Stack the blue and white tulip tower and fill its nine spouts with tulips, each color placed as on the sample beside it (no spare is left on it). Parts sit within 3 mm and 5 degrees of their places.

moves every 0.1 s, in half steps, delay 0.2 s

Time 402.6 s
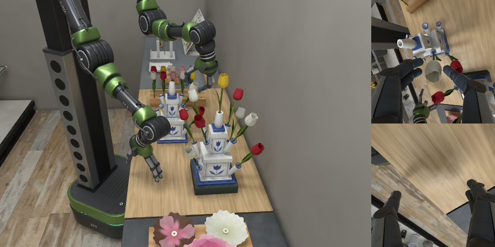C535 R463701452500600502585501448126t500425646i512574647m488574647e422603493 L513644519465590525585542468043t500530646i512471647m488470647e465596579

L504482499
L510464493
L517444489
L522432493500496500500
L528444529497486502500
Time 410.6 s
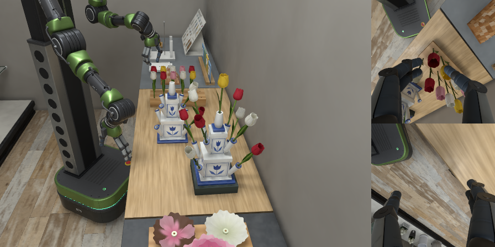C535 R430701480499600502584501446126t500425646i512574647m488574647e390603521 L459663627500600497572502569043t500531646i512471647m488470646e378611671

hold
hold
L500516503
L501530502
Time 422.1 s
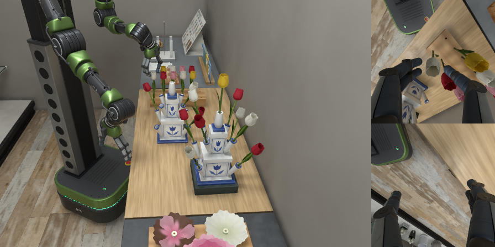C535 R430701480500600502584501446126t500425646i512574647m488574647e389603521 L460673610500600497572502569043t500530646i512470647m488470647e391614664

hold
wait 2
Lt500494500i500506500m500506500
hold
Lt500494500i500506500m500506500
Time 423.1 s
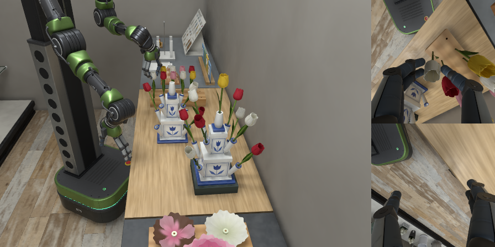C535 R430701480500600502584501446126t500425646i512574647m488574647e389603521 L460675610500600497572502569028t500523646i512478647m488477647e391614664

Lt500496499i500502499m500504499
Lt500494498m500505499
hold
L498490501i500502499
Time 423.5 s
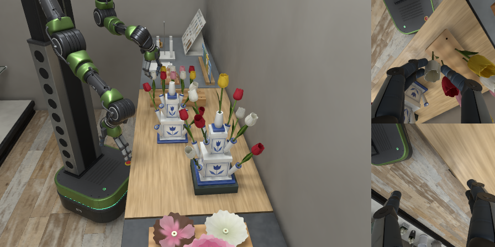C535 R430701480500600502584501446126t500425646i512574647m488574647e389603521 L460675610500600497572502569026t500522646i512481647m488478647e391614664

L498474501i500503499
L498456501
L497438502
L497426500500502500500
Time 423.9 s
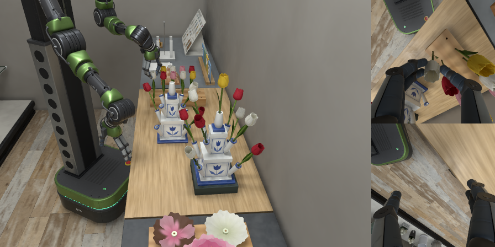C535 R430701480500600502584501446126t500425646i512574647m488574647e389603521 L460673609500600497572502569025t500521645i512481647m488478647e391614665

L494418495499504498500
L488418481498512497500
L481420462495522491500
L479426443492532486500
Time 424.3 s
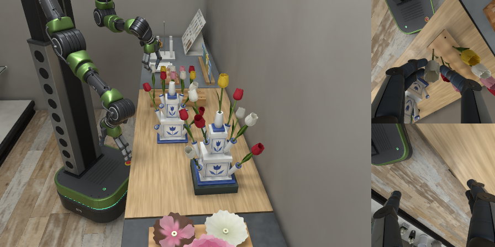C535 R430701480500600502584501446126t500425646i512574647m488574647e389603521 L460661609501600497573502568024t500521645i512481647m488478647e391614665

L484432429491538482500
L495432421490540480500
L507430417490540477500
L514426413491540475500
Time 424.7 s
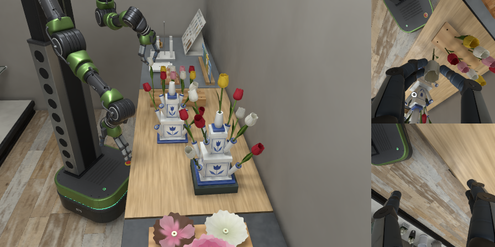C535 R430701480500600502584501446126t500425646i512574647m488574647e389603521 L457649600507599492584498555024t500521645i512481647m488478647e393614665

L516424412492540473500
L511424413495540474500
L501428413495540474500
L494434416495538476500
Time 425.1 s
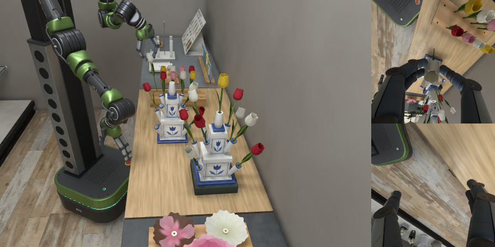C535 R430701480500600502584501446126t500425646i512574647m488574647e389603521 L459638585518597485593488535024t500521645i512481647m488478647e397615659

L488440419495538476500
L490458427494532479500
L495486438495526484500
L501504456496516488500
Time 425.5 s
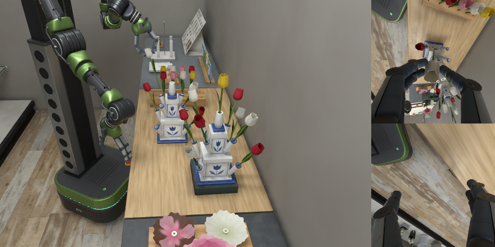C535 R430701480500600502584501446126t500425646i512574647m488574647e389603521 L459627571527594478596476515024t500521645i512481647m488479647e400615654

L503510475498510494500
hold
L500502500
hold
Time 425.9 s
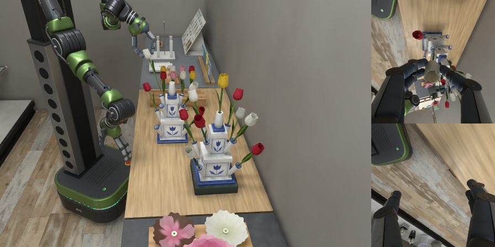C535 R430701480500600502584501446126t500425646i512574647m488574647e389603521 L459627564531591474595470506024t500521645i512481647m488479647e401615653

hold
hold
hold
hold
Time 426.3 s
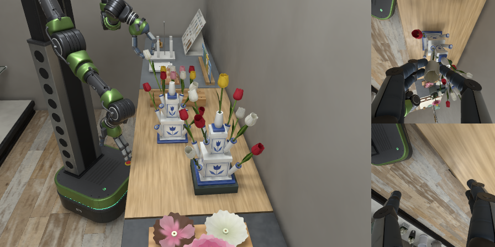C535 R430701480500600502584501446126t500425646i512574647m488574647e389603521 L459627564531591473595470506024t500521645i512481647m488479647e401615653

hold
L498498504
L499498506
hold
L500498503
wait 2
L502504503498500504500
L505508506498502507500
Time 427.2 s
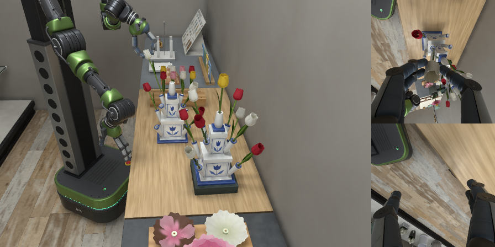C535 R430701480500600502584501446126t500425646i512574647m488574647e389603521 L460627564531591473595470506024t500521645i512481647m488479647e400615653

L508514504499502508500
L508518501
L508522497
L508522497
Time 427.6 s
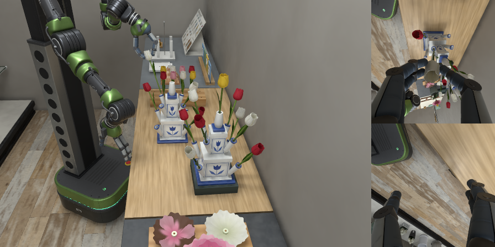C535 R430701480500600502584501446126t500425646i512574647m488574647e389603521 L461629564527592473596473505024t500521645i512481647m488479647e400615653

L503516498
hold
hold
hold
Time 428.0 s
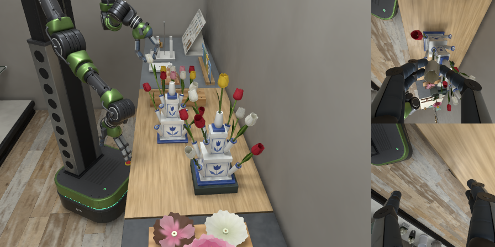C535 R430701480500600502584501446126t500425646i512574647m488574647e389603521 L462632563527592473596474505024t500521645i512481647m488479647e400615653

hold
L504516499
L511532494
L514548489
L517552487499502498500
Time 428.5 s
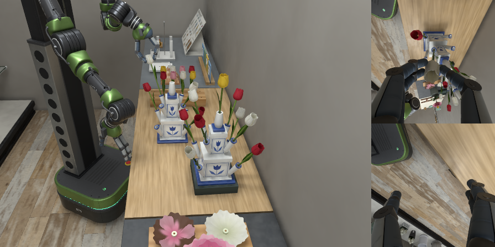C535 R430701480500600502584501446126t500425646i512574647m488574647e389603521 L462634563527592473596474505024t500521645i512481647m488479647e400615653

L516548488
L512538493
L506524495
hold
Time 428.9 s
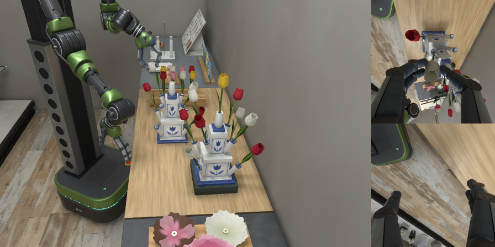C535 R430701480500600502584501446126t500425646i512574647m488574647e389603521 L465642560527592472596473505024t500521645i512481647m488479647e401615653

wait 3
Lt500499500i500501500m500502499
Lt500501500i500501500m500501500
Lt500502500i500498500m500498500
Lt500503500i500497500m500497500
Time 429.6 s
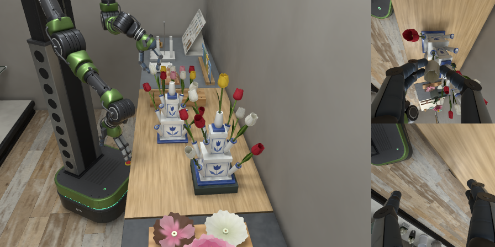C535 R430701480500600502584501446126t500425646i512574647m488574647e389603521 L466644560527592472596473504024t500521645i512481647m488479647e401615652

Lt500503500i500495500m500495500
Lt500507500i500491500m500493500
Li500492500
Lt500505500
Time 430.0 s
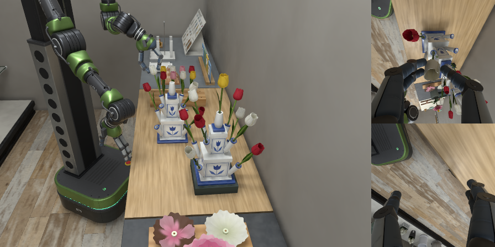C535 R430701480500600502584501446126t500425646i512574647m488574647e389603521 L466644560527592472596473504031t500524645i512478647m488475647e401615652

hold
Lm500500499
L496490505
L490474510
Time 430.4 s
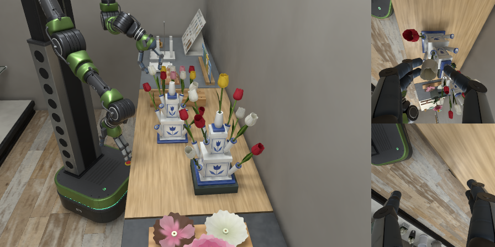C535 R430701480500600502584501446126t500425646i512574647m488574647e389603521 L466644560527592472596473504043t500530645i512471647m488470647e401615652

L483454518
L478436524
L484436538501492504500
L498452560503480510500
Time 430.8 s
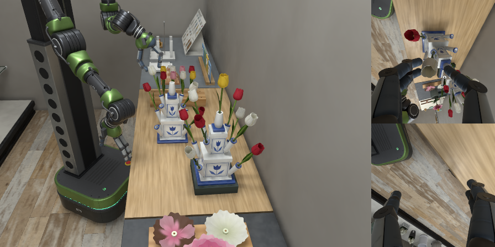C535 R430701480500600502584501446126t500425646i512574647m488574647e389603521 L464639561527592472596473504043t500530645i512471647m488471646e400615654

L514478577505468516500
L527504588506460521500
L537522590506456521500
L541530592506454521500
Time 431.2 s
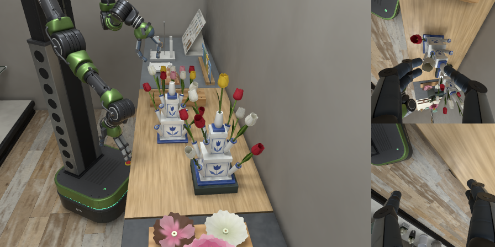C535 R430701480500600502584501446126t500425646i512574647m488574647e389603521 L464632570525594476597478515043t500530645i512471647m488471646e400615654

L545536594507452520500
L546540596507452520500
L544544600507452520500
L542548604506452518500
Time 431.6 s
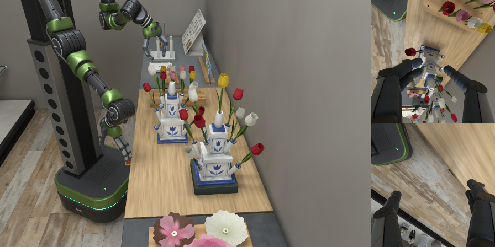C535 R430701480500600502584501446126t500425646i512574647m488574647e389603521 L471637585518597485592489538043t500530645i512471647m488471646e400615654

L538550609505452516500
L535552612507452515500
L531550612504452515500
L528546609504452515500
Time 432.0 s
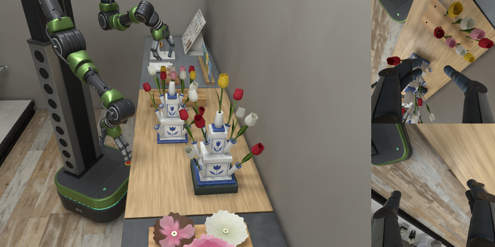C535 R430701480500600502584501446126t500425646i512574647m488574647e389603521 L478645602511599491579496561043t500530645i512471647m488471646e399615654

L526546606503452513500
L523546599504452512500
L519550584503458510500
L514556565503468508500
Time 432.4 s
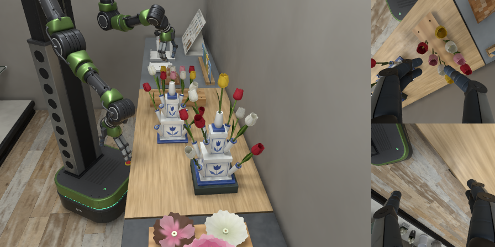C535 R430701480500600502584501446126t500425646i512574647m488574647e389603521 L483653619504600495560501580043t500530645i512471647m488471646e399615654

L510550543502480506500
L504532522
R498498501 L500514510
hold
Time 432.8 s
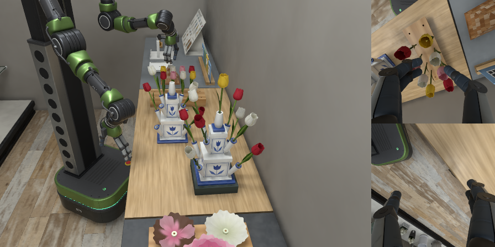C535 R430701480500600501584501446126t500425646i512574647m488574647e389603521 L485662629500600497545503589043t500530645i512471647m488471646e400615653

hold
hold
hold
hold
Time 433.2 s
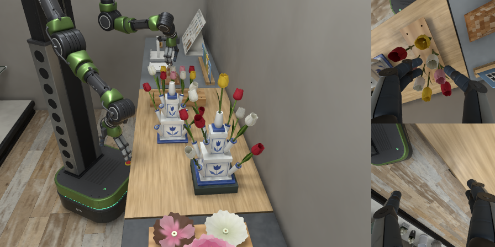C535 R430701480500600501584501446126t500425646i512574647m488574647e389603521 L485663630500600497544503590043t500530645i512471647m488471646e400615653

hold
L500498500
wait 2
L499514498
L500530497
L500546497
L500552497
L500550500
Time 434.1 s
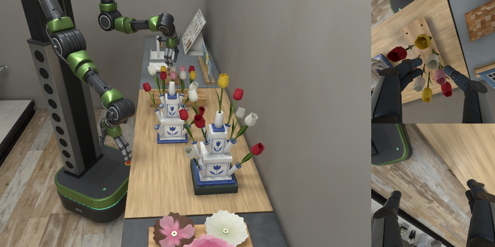C535 R430701480500600501584501446126t500425646i512574647m488574647e389603521 L486666629500600497544503590043t500530645i512471647m488471646e400615653

L498544501
L498530501
hold
hold
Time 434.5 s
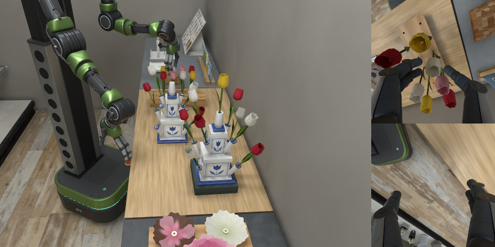C535 R430701480500600502584501446126t500425646i512574647m488574647e389603521 L486674629500600497544503590043t500530645i512471647m488471646e400615653

hold
hold
Lt500495500i500505500m500504500
hold
Lt500495500i500505500m500504500
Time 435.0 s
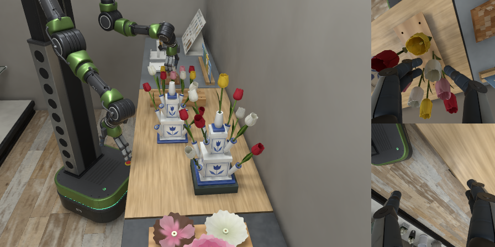C535 R430701480500600502584501446126t500425646i512574647m488574647e389603521 L486675629500600497544503590041t500529645i512471647m488471646e400615653

Lt500495500i500505500m500504500
Lt500495500i500505500m500504500
Lt500495500i500505500m500504500
Lt500499500i500505500m500504500
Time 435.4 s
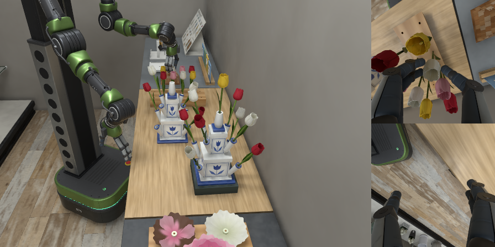C535 R430701480500600502584501446126t500425646i512574647m488574647e389603521 L486675629500600497544503590029t500523646i512478647m488476646e400615653

Lt500498499i500502499m500501500
Lt500497499
Lt500495499i500502499m500501500
L498490501
L498472501m500502499
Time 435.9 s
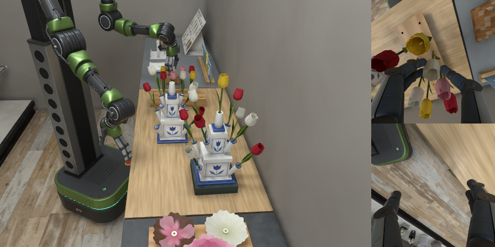C535 R430701480500600502584501446126t500425646i512574647m488574647e389603521 L486675629500600497544503590027t500522645i512479647m488477647e400615653

L498450501
L498432501
L498418504500502500500
L499408506498506501500
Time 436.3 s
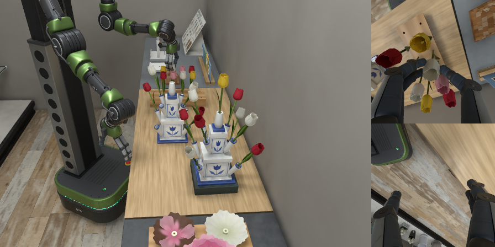C535 R430701480500600501584501446126t500425646i512574647m488574647e389603521 L486669629500600497544503590026t500521646i512479647m488477646e400615653

L503396508494514505500
L507382512490524510500
L512374516487536513500
L518372517486542511500
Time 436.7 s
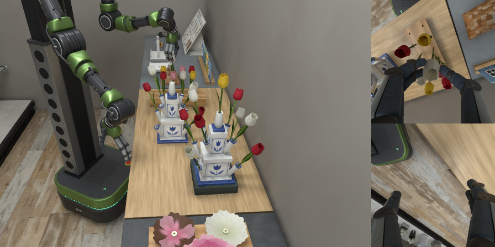C535 R430701480500600502584501446126t500425646i512574647m488574647e389603521 L486653629498600495550506587026t500521646i512479647m488477646e402615652

L527378509485546507500
L538382496484548502500
L549392475484548499500
L563404454483548498500
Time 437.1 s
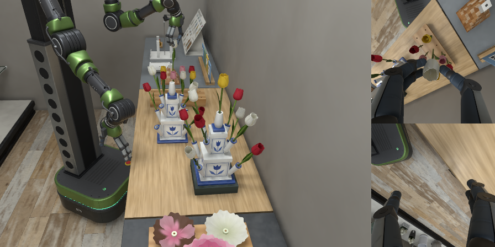C535 R430701480500600501584501446126t500425646i512574647m488574647e389603521 L490633631491599488568515571025t500521645i512479647m488477646e410615650

L570428431482548499500
L577460413480548500500
L573498401478546501500
L566534396478542504500
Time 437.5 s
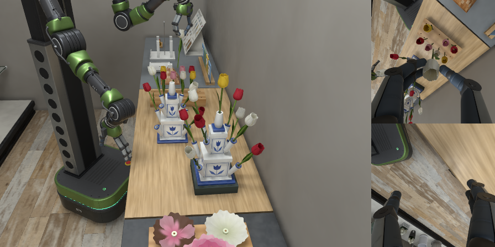C535 R430701480500600501584501446126t500425646i512574647m488574647e389603521 L501620621487597481585521549025t500521645i512479647m488477646e426612645

L558562395478538507500
L549582397478536507500
L545592397478534504500
L543596399477532503500
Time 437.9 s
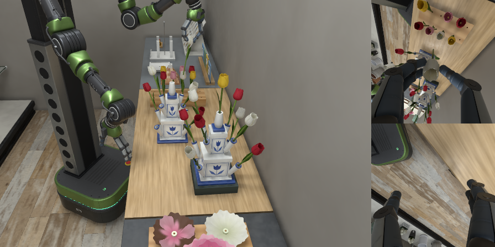C535 R430701480499600501584501446126t500425646i512574647m488574647e389603521 L511627604478594474593528525025t500521645i512479647m488477646e434608641

L543594399476530501500
L541590403477528500500
L530584414482524499500
L515576431486516498500
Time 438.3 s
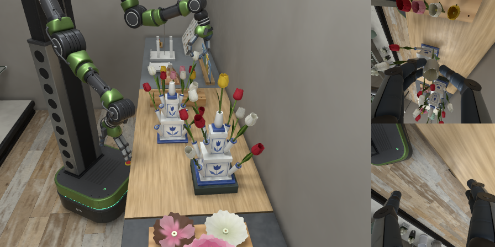C535 R430701480500600501584501446126t500425646i512574647m488574647e389603521 L519642587471590468595532504025t500521645i512479647m488477646e440605637

L502560453490510497500
L498536474
L495516491
hold
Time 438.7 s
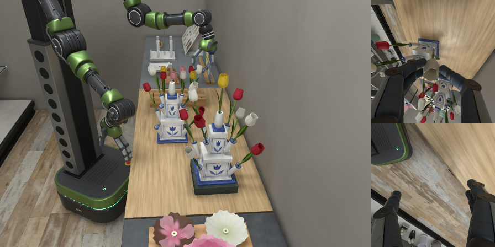C535 R430701480499600502584501446126t500425646i512574647m488574647e389603521 L521652577468588465595532494025t500521645i512479647m488477646e443603634

hold
hold
hold
L498500501
hold
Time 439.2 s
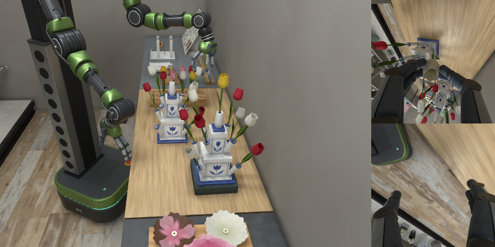C535 R430701480500600502584501446126t500425646i512574647m488574647e389603521 L521653577469588464595531494025t500520645i512479647m488477646e442603634

hold
L502502496501500502500
L504508492502502503500
L501514489
L497520490502502503500
L493522490
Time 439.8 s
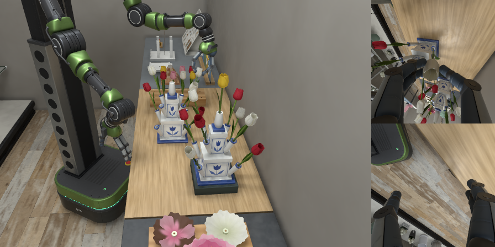C535 R430701480500600502584501446126t500425646i512574647m488574647e389603521 L521655576467588465594532494025t500520645i512479647m488477646e444602633

L491522492
hold
L493508498
hold
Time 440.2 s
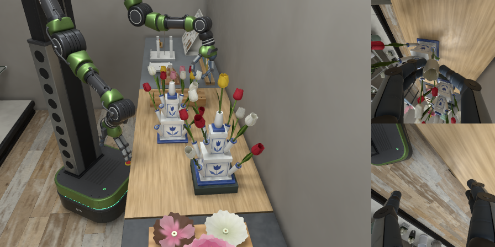C535 R430701480500600502584501446126t500425646i512574647m488574647e389603521 L520658574467588466594533494025t500520645i512479647m488477646e444602632

hold
hold
L494514495
L489530489
L482544483
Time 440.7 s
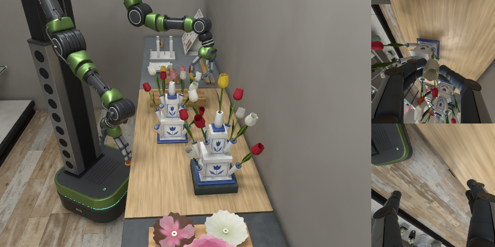C535 R430701480500600502584501446126t500425646i512574647m488574647e389603521 L520659574467588466594533494025t500520645i512479647m488477646e444602632

L481550482
L482544483499500498500
L485536487
L490522493
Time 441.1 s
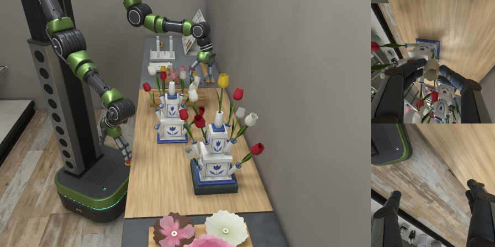C535 R430701480500600502584501446126t500425646i512574647m488574647e389603521 L518666571466588466594534494025t500520645i512479647m488477646e443602631

hold
hold
hold
hold
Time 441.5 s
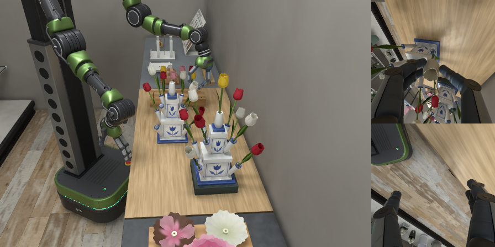C535 R430701480500600502584501446126t500425646i512574647m488574647e389603521 L516669570467588466594533494025t500520645i512479647m488477646e442603631

Lt500499500i500502500m500501500
Lt500499500i500501500m500500501
Lt500502500i500498500m500498500
Lt500503500i500497500m500497500
Lt500504500i500495500m500496500
Lt500508500i500493500m500493500
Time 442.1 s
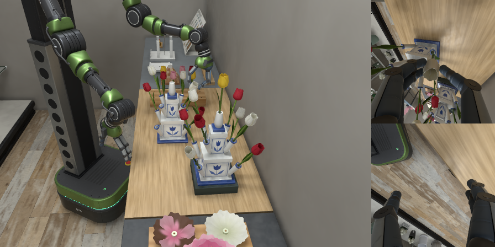C535 R430701480500600502584501446126t500425646i512574647m488574647e389603521 L516669570467588466594533494027t500522646i512478647m488476647e442603631

Lm500496500
hold
hold
hold
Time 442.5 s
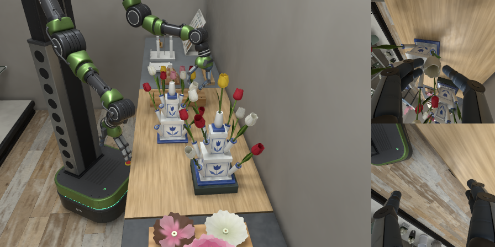C535 R430701480500600502584501446126t500425646i512574647m488574647e389603521 L516669570467588466594533494041t500529646i512472647m488471647e442603631

L501492504
L506478511
L512458519
L518442524
L510438540500494500500
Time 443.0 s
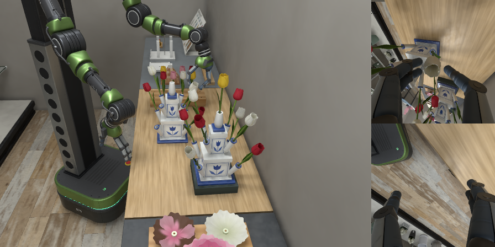C535 R430701480500600502584501446126t500425646i512574647m488574647e389603521 L517668570467588466594533494042t500530646i512471647m488471647e442603631

L493444560504484499500
L469462584507474500500
L446480600510464500500
L429492608513460500500
